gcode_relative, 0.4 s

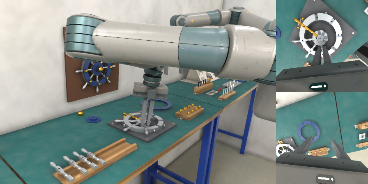R 607 -177 957, 0 0 -100, -36 -93 0, 87. L 475 197 809, 6 7 -100, -67 -74 -9, 9. Base. Camera -37 809 1186, 65 -71 -29, -73 -68 4

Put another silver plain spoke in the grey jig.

T2 G91 G1 X0.1 Y1.4 Z-2.3 A-1.8 B1.5 C-0.1 S0.0
